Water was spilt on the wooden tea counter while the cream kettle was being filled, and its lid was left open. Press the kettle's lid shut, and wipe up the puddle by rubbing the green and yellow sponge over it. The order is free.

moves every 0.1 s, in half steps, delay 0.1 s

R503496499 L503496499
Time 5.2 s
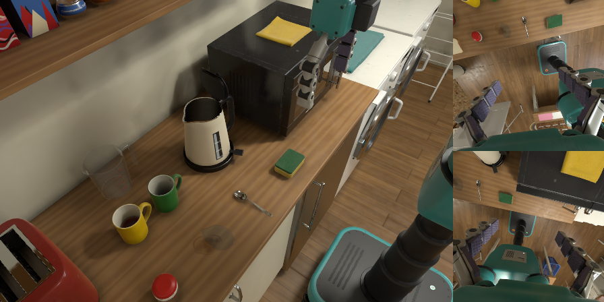C548 R567592459500600500562500578116e666506424 L539585361500600500562500578116e644505346

L504498500
L504502500
R504496500e500512500 L504510500e497512501
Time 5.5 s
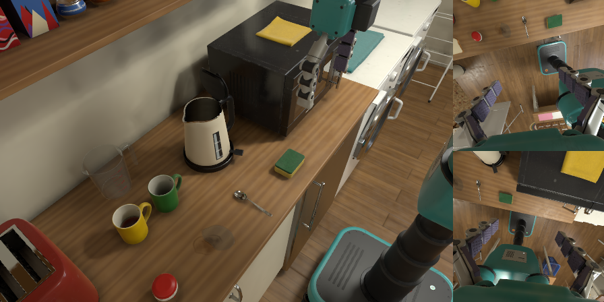C548 R567592459500600500562500578116e666506424 L539585361500600500562500578116e644505346

Re503520499 L503516499e497520501
Re506530499 L503524499e497530501
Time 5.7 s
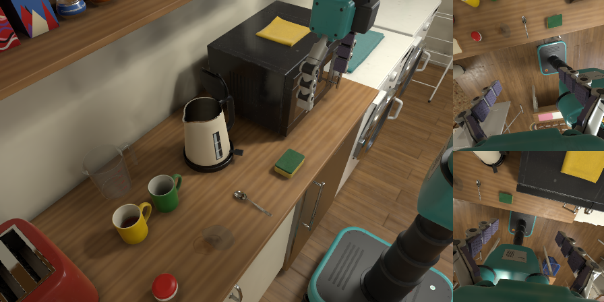C548 R567592459500600500562500578116e666506424 L539586361500600500562500578116e644505346

Re506534499 L503528499e497534501
R503496499e506538499 L504534500e498538499
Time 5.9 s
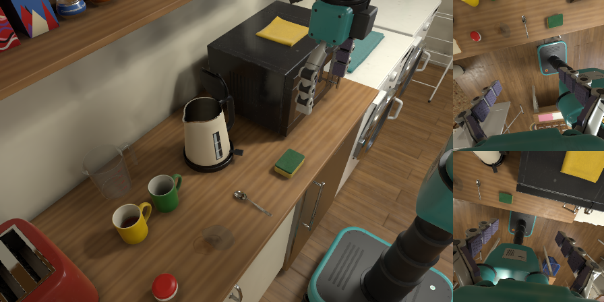C548 R568592459500600500562500578116e667508424 L539589361500600500562500578116e644508346

Re506542499 L504538500e498544499
Re506546499 L504542500e498548499
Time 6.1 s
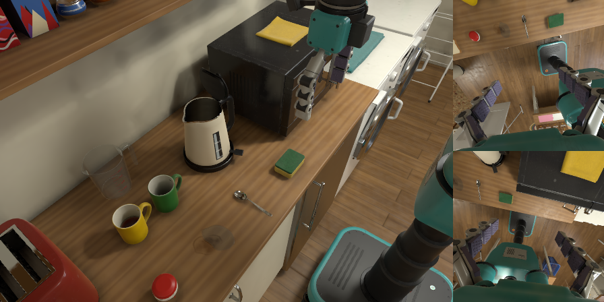C548 R568592459500600500562500578116e667512424 L539592361500600500562500578116e643511346

Re504550498 L503546499e497550501
Re503552499 L503550499e497552501
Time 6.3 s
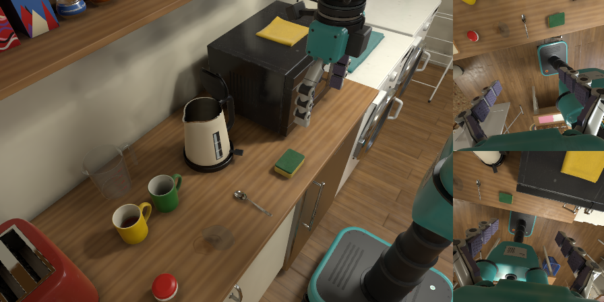C548 R567592459500600500562500578116e668515424 L539596361500600500562500578116e644515346

Re503552499 L503552499e497552501
Re500552500 L504552500e497552501
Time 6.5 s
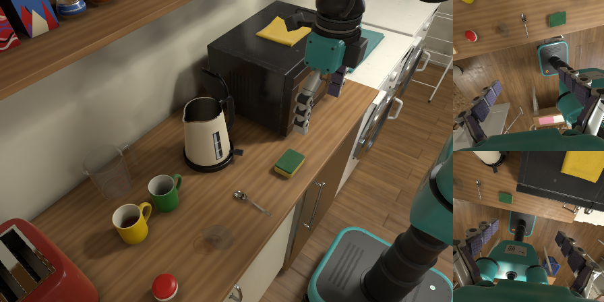C548 R567592459500600500562500578116e668520424 L539600361500600500562500578116e644519346

Re500552500 L504550500e497552501
Re499552502 L504550500e497552501
